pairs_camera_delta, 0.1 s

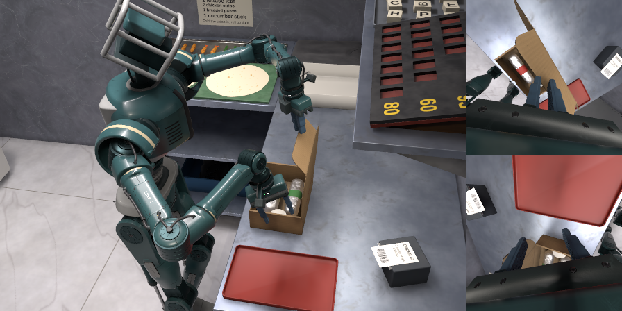R 131 169 1479, 39 73 56, -92 37 15, 66. L 206 -86 1580, 23 78 57, 49 42 -77, 14. Base. Camera 2128, -6 -78 -62

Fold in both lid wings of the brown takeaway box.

R: position x=+32 y=-12 z=-37 rotation rx=-1.5 ry=-0.9 rz=-5.8 | L: position x=-17 y=+22 z=+25 rotation rx=+0.0 ry=-0.3 rz=+0.4 grip=-1 | base forward=+0 left=+0 turn_left=+0.0
